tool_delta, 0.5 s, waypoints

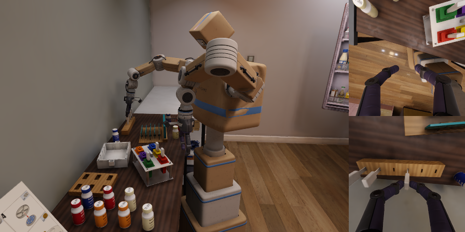R -349 569 1572, -21 98 2, -3 1 -100, 8, tips 0 -13 147, 0 12 147. L 40 462 840, 0 100 0, -24 0 97, 34, tips 0 26 146, 0 -25 146. Base. Camera 683, 0 35 94, 100 1 0

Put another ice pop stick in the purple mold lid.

R483515401494500478492t500514494i500479490 L500500500500500500501t500500500i500501499 B500500500
